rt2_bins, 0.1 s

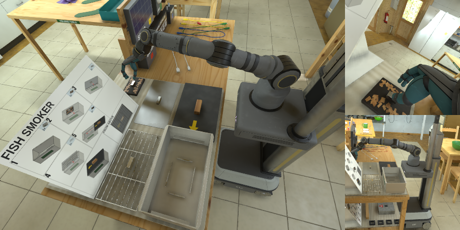R 707 56 77, -1 34 -94, 100 1 -1, 26, tips 13 20 105, 20 59 106, 5 59 105. Base. Camera 297 622 655, 20 -55 -81, -96 -27 -6

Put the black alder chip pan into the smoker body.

0 127 128 123 128 128 128 173 128 128 128 128 128 128 128 128 128 128 128 128
